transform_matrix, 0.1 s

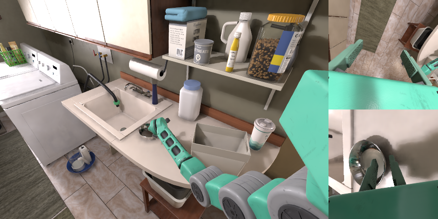R 408 -833 24, 20 -58 -79, -93 16 -34, 30. L 607 -43 480, 3 -6 -100, -35 -94 4, 104. Base. Head -79 36. Camera 217 -86 765, 15 -80 -58, -98 -19 0
right matrix: -0.324 -0.926 0.196 0.408 -0.797 0.155 -0.584 -0.833 0.510 -0.345 -0.788 0.024; gripper: 0.030
left matrix: 0.937 -0.348 0.028 0.607 -0.346 -0.937 -0.058 -0.043 0.046 0.045 -0.998 0.480; gripper: 0.104
base: 0.000 0.000 0.000
head: -1.379 0.620

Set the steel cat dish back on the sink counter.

right matrix: -0.323 -0.926 0.195 0.401 -0.798 0.155 -0.583 -0.811 0.509 -0.344 -0.789 0.049
left matrix: 0.937 -0.348 0.028 0.607 -0.346 -0.937 -0.058 -0.042 0.046 0.045 -0.998 0.479
